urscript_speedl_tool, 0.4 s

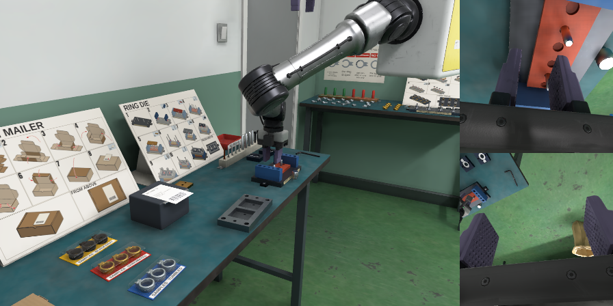R 318 -122 1689, 0 100 0, 73 0 68, 94. L 151 410 1214, 0 100 0, 86 0 -51, 32. Base. Camera 1271, 0 31 95, 100 0 0

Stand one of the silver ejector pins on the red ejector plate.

speedl(in_tool([0.000, 0.000, 0.000, 0.00, 0.00, 0.00]), a=5) # right
rq_move(0) # right
speedl(in_tool([0.021, -0.223, -0.061, 0.00, 0.00, 0.00]), a=5) # left
rq_move(201) # left
set_base([0.000, 0.000, 0.000])
